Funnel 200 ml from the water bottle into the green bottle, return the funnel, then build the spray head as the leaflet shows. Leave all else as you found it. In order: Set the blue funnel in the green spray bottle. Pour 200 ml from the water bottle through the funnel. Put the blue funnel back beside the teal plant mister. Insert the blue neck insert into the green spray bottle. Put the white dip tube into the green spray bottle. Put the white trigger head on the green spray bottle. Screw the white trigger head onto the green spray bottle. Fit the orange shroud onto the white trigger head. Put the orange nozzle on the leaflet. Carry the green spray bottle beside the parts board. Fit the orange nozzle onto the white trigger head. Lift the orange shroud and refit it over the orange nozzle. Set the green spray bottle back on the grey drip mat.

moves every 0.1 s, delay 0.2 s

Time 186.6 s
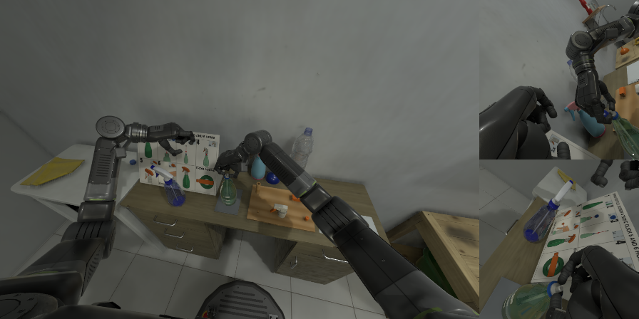C545 R488626354497600500405497531006t518531607i519560608m506544565r490542559l478541553e564598294 L453595361550585518419553476023t516480606i517426607m506456574r490460566l479461559e406607285 E507544

Rt500501500i500499500
Rt500499500i500501500
Rt500498500i500502500
Rt500497500i500503500
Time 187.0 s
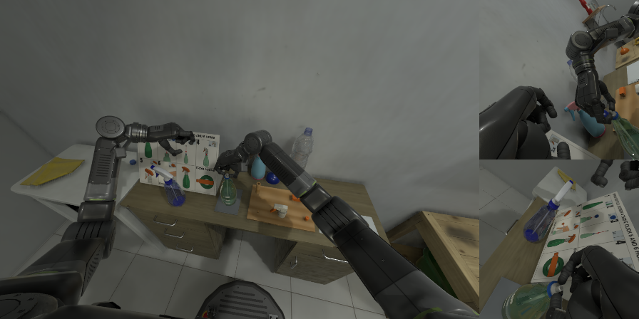C545 R488626354497600500405497531006t518531607i519560608m506544565r490542559l478541553e564598294 L453595361550585518419553476023t516480606i517426607m506456574r490460566l479461559e406607285 E507544

Rt499493500i499508500m500500504r500500502l500500502
Ri499508500m500500506r500500504l500500503
Ri499506500m500500506l500498505
Ri499503500m500500505r500500503l500499502
